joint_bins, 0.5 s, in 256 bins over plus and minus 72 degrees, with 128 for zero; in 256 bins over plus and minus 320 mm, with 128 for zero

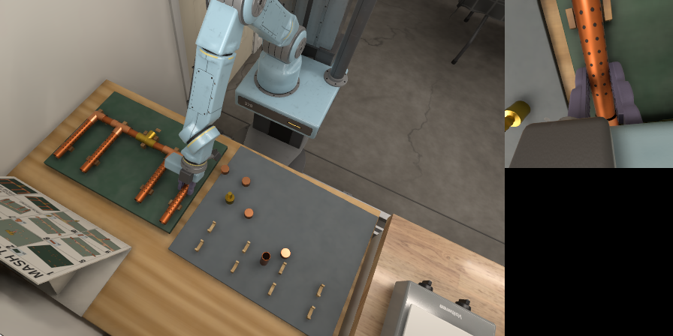R joints 6 37 2 117 2 1 -6, 591 -31 37, 42 -1 -91, 0 -100 0, 20. Torso joints 536. Base. Camera 873 254 883, -45 -17 -88, -46 89 7

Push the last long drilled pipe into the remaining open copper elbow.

129 127 128 132 129 125 129 2 128 128 128 128
